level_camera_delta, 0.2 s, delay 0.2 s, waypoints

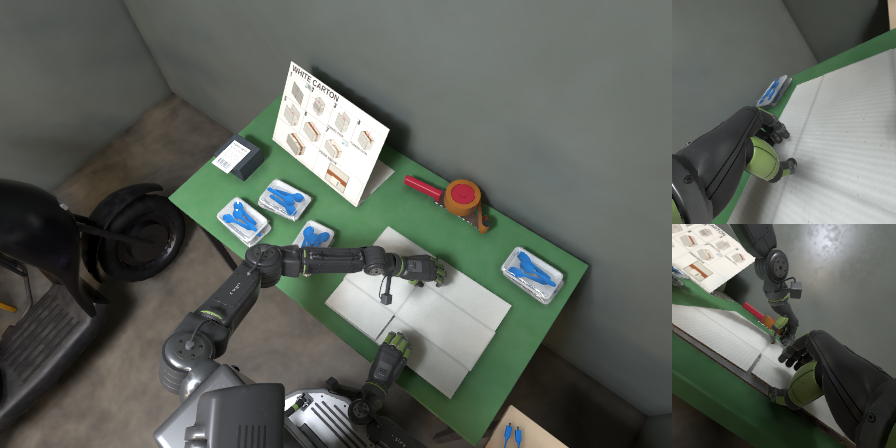R 66 1270 278, 29 78 56, 38 -63 68, 42, tips 15 15 125, 21 72 126, 4 72 125, -13 72 121, -28 74 109. L 185 1276 455, 31 95 1, -95 31 -1, 33, tips 14 -24 124, 21 -72 125, 4 -72 125, -12 -73 122, -28 -75 109. Base. Camera 1311, -6 89 46, 100 7 0

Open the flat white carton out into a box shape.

R520460520510500494487t500513499i500500500m500500500r500501500l500500500 L497513498500500500511t501513502i500501500m500500500l500500500 B500500500
